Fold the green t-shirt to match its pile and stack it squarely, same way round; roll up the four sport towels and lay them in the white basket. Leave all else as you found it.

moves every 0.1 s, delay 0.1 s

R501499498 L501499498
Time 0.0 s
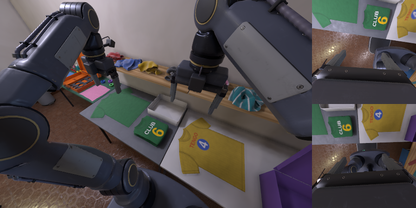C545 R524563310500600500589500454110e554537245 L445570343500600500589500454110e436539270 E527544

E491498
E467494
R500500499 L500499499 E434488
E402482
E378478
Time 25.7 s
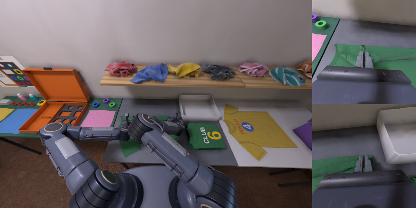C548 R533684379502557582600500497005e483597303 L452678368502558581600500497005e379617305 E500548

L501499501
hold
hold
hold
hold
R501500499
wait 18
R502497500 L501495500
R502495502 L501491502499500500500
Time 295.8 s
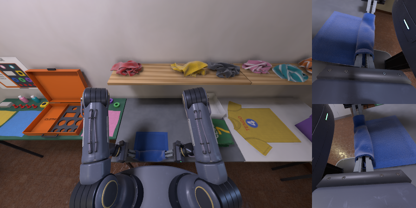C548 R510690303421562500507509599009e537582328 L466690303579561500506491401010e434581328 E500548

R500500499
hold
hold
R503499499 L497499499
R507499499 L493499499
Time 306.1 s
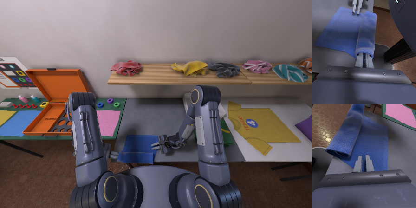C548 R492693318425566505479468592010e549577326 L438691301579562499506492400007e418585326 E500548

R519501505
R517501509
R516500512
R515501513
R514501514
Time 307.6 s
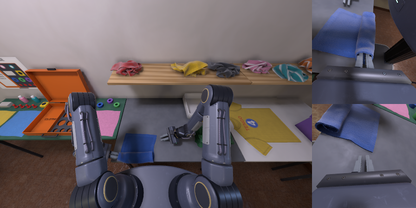C548 R506693333426567505478469592011e557576324 L438691301579562499506492401007e418585325 E500548

R497497498
R493493495
R487489492
R482486489
R478487488
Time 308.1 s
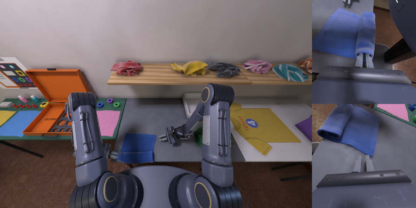C548 R502690331426567505478469592011e555573323 L438691301579562499506492401007e418585325 E500548

R476491487
R475496486
R474499485e481501502
R473500484e478503502
R473501485e477504502
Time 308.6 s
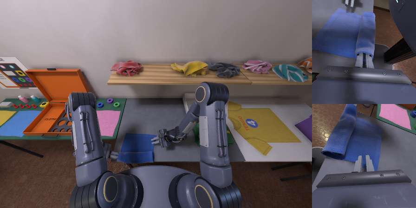C548 R487687323426567505478469592011e546571322 L438691301579562499506492401007e418586325 E500548

R475503486e477506502
R479505488e477507502
R484509490
R489512494
R494510497
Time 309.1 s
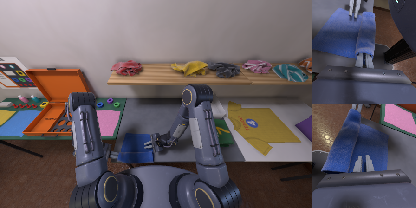C548 R476691318426567505478469592011e535575324 L438691301579562499506492400007e418585325 E500548

R499505499
R501501499
hold
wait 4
R501501499
hold
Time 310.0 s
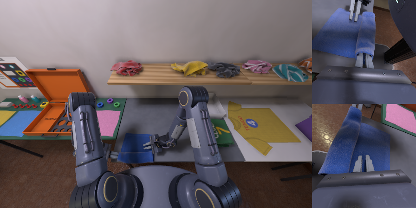C548 R476692318426567505478469592011e534577324 L438691301579562499506492401007e418585325 E500548

R501501499
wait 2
L500497499
L499494499
L496493499
L494493499
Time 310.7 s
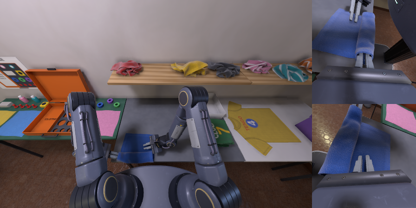C548 R476693318426567505479469592010e534577325 L437690301579562499506492401007e418584325 E500548

L491494499
L488494499
L488495499e498500499
L488495498
L488495498
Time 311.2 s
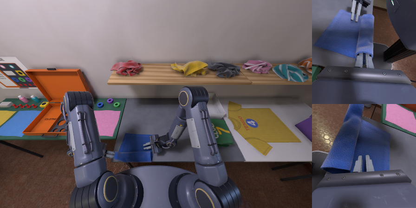C548 R476693318426567505479469592010e534577325 L431687301579562499506492401007e416583323 E500548

L489493499
L490492499
L491492499
L493493499
L495495499
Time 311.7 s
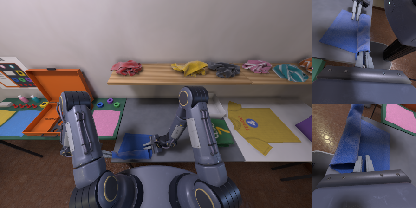C548 R476692318426567505479469592010e534577325 L426684301579562499506492401007e415581322 E500548

L498497499
hold
hold
L503502500
L506505500
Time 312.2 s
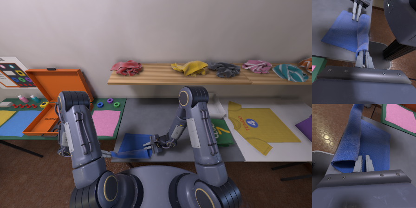C548 R476692318426567505479469592010e534577325 L424683301579562499506492401007e415580321 E500548

L510507501
L512508501
L514507501
L515506502
L515505502
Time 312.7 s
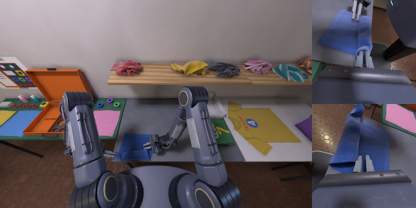C548 R476692318426567505479469592010e534577325 L431687302579562499506492401007e417583324 E500548

L516503502
L516502502
L516502503
L514501502
L509500501
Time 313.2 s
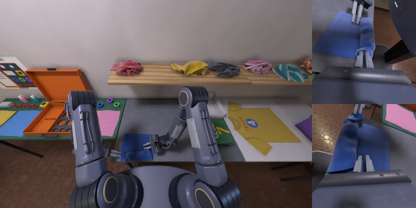C548 R476692318426567505479469592010e534577324 L439689303579562499506492401007e420582325 E500548

L505500500
hold
L501499499
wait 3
L499499499
L497499499
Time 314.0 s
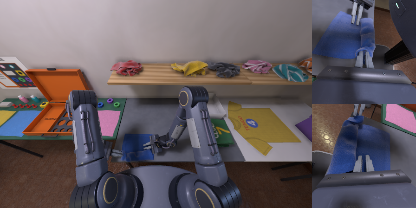C548 R476692318426567505479469592010e534577325 L440689304579562499506492401007e421582325 E500548

L494500499
L491500499
L490499499
L491499499
L493499499
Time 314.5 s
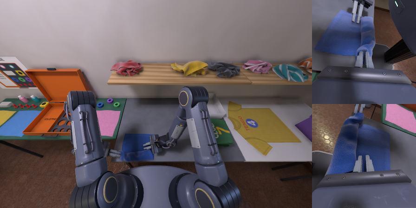C548 R476692318426567505479469592010e534577325 L435689303579562499506492401007e418583324 E500548

L495499499
hold
hold
hold
L500499499500500500518
hold
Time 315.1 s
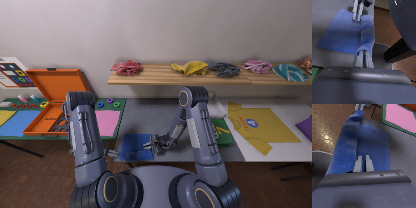C548 R476692318426567505479469592010e534577325 L433688303579562499506492401007e418583324 E500548

hold
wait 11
L501500500
hold
hold
hold
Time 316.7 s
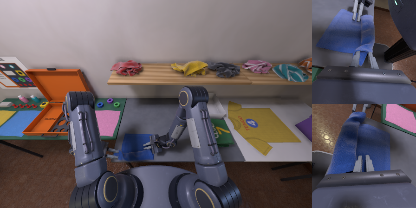C548 R476692318426567505479469592010e534577325 L433689303579562499506492401025e418583324 E500548

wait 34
L498498499
L495496498
L491495498
L489494498
L488494499e498499499
L488494499e498499499
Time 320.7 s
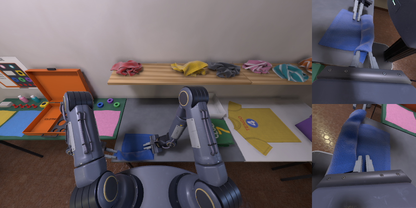C548 R476692318426567505479469592010e534577325 L430687303579562499506492401025e416582323 E500548

L488493498e497499498
L488493498
L491495499
L494496499
L497498499
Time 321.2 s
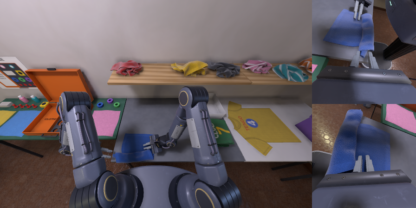C548 R476692318426567505479469592010e534577325 L423684303579562499506491401025e414581322 E500548

hold
hold
hold
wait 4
R503495499502498500504 L502498501505504500500
R506489499505494500510 L503495502511508500500
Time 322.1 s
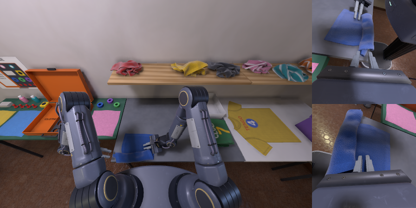C548 R476692318426567505477468592011e535576324 L422683303579562499503494400025e414581321 E500548

R508482499507491501500 L504492503518512501500
R509476499509488501516 L505491505523515501503
R509476498510487501500 L505491506524517500500
R508479497511487502507 L505492505524517500500
R506483497511487502500 L505494505525518501500
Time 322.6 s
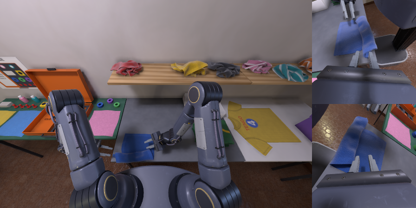C548 R480681317424565500460452578034e542566318 L424679306579562502476534409028e412573316 E500548

R504488498511486501506 L506496505524517501500
R502493497515485501500e497494495 L506497505524518501500
R500496497520483502506 L505499505523518501500
R499497495522482502500 L506499505523518501500
R499497494522482501507 L506499505524518501500
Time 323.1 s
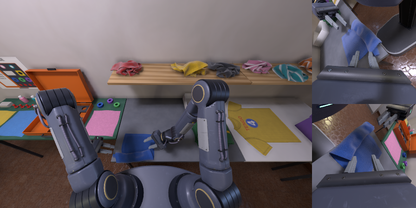C548 R481677316423564497444434550046e542563316 L427678309579562503452564440028e410570312 E500548

R499497493522482501500 L507499504524519501500
R498497492522483502506 L506500504524519501500
R498498492522483502500 L507499505524518501500
R498498491522482502507e488499497 L507499505524518501500
R498498491522482502500 L507499504523518501500
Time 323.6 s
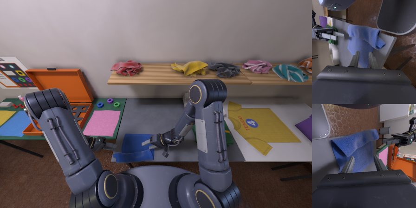C548 R480676312422563498437422494066e537562314 L431678312579561503439579499028e407567308 E500548

R498499490523482502506 L507500504524519502500
R498499490522482501500 L508499504524519501500
R498499491522482501506 L509499504524518501500
R498499492522482502500 L508499504524518501500
R498499491523482502503 L508500504524518501500
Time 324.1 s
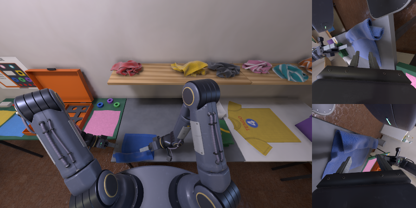C548 R478675308421562497450434443078e531561312 L435678315579561503447566553028e405566305 E500548

R498501491523482501500 L508502504523518501500
R497502491523482501500e481503496 L510504504523518502500
R497504491523482501500e479505497 L511506505523518502500
R498506491523481501505e478508498 L511508505523518501500
R497508491524481501500 L510511504524519501500
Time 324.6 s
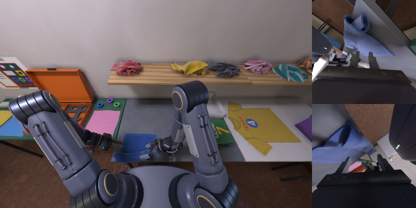C548 R476677303421562497477467408086e521563311 L440681318579562503471533590028e402568304 E500548

R496510493524482501500 L509512503524518501500e494512506
R494512494521484501500 L508512502521516501500e494512505
R492513497517487501500 L507512501517513501500
R486518498510492501500 L505513500510508501500
R481523498504497500503 L505514499
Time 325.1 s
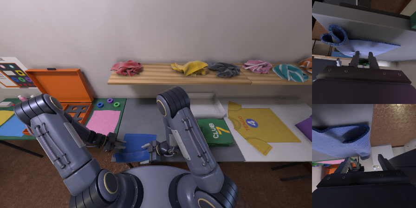C548 R473683301421562498502499400086e511569310 L443687319579562503495501600028e398573306 E500548

R482522498500500500500 L504512499
R487516498 L502509499
R493508498
R498502499
hold
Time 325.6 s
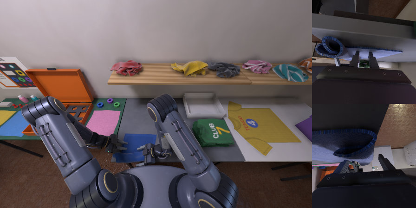C548 R465692301421562497503500400089e502579312 L444692319579562503496500600028e397578309 E500548

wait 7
R501499500500500500488
L501500499
hold
hold
hold
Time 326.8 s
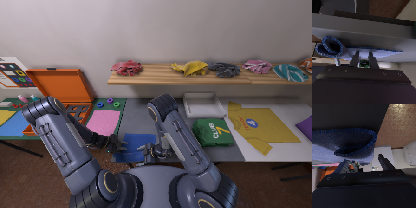C548 R466692301421562497503500400082e503578312 L444693319579562503496500600028e397578309 E500548

hold
R501500499500500500489
L500500500
hold
L501500499
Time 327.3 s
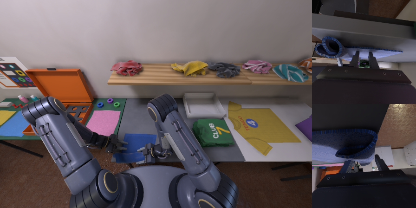C548 R466692301422562497503500400066e503579312 L444693319579562503496500600028e397578309 E500548

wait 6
R501499499501500500488
L501500499
hold
hold
hold
